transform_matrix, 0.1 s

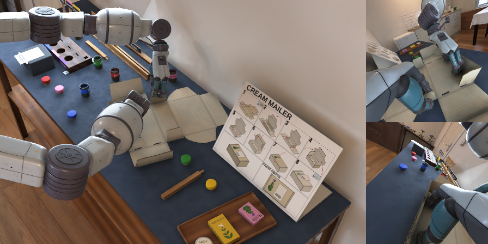R 716 15 22, 0 1 -100, 1 100 1, 81, tips 22 6 153, 30 108 155, 6 108 154. L 873 139 68, -21 -1 -98, 0 100 -1, 17, tips 22 -36 154, 30 -71 155, 6 -76 155. Base. Camera 502 -1241 1324, 24 66 -71, 94 -34 0
right matrix: -1.000 0.013 0.001 0.716 0.013 1.000 0.007 0.015 -0.001 0.007 -1.000 0.022; gripper: 0.081; thumb: 0.022 0.006 0.153; index: 0.030 0.108 0.155; middle: 0.006 0.108 0.154
left matrix: -0.977 0.001 -0.212 0.873 0.003 1.000 -0.009 0.139 0.212 -0.009 -0.977 0.068; gripper: 0.017; thumb: 0.022 -0.036 0.154; index: 0.030 -0.071 0.155; middle: 0.006 -0.076 0.155
base: 0.000 0.000 0.000

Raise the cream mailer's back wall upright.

right matrix: -1.000 0.012 -0.005 0.715 0.012 1.000 0.016 0.013 0.005 0.016 -1.000 0.007; gripper: 0.080; thumb: 0.021 0.008 0.153; index: 0.030 0.108 0.154; middle: 0.006 0.109 0.155
left matrix: -0.977 0.002 -0.213 0.874 0.003 1.000 -0.006 0.139 0.213 -0.006 -0.977 0.063; gripper: 0.007; thumb: 0.022 -0.042 0.154; index: 0.030 -0.065 0.155; middle: 0.006 -0.071 0.155
